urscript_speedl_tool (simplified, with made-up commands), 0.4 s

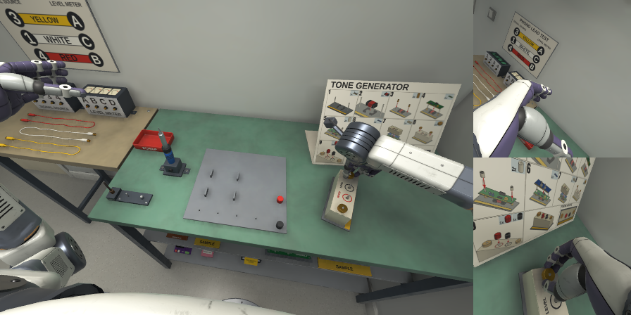R 366 517 372, 0 100 0, 93 0 37, 17, tips 14 30 124, 24 61 125, 5 62 126, -10 42 56, -22 41 51. L -335 200 372, 67 33 67, 69 6 -72, 96, tips 15 12 123, 21 -106 124, 4 -106 125, -13 -107 122, -28 -104 102. Base. Camera 1447, 0 76 65, 100 0 0

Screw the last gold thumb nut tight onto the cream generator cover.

right: speedl(in_tool([0.000, 0.001, -0.002, -0.01, 0.00, -0.68]), a=5)
right: rq_move(163)
right: set_thumb([0.001, -0.027, 0.002])
right: set_index([-0.002, 0.029, 0.002])
right: set_middle([0.001, 0.027, 0.002])
right: set_ring([0.000, -0.002, 0.009])
right: set_little([-0.002, 0.001, 0.006])
left: speedl(in_tool([0.000, 0.000, 0.000, 0.00, 0.00, 0.00]), a=5)
left: rq_move(0)
left: set_thumb([0.000, 0.000, 0.000])
left: set_index([0.000, 0.000, 0.000])
left: set_middle([0.000, 0.000, 0.000])
left: set_ring([0.000, 0.000, 0.000])
left: set_little([0.000, 0.000, 0.000])
set_base([0.000, 0.000, 0.000])
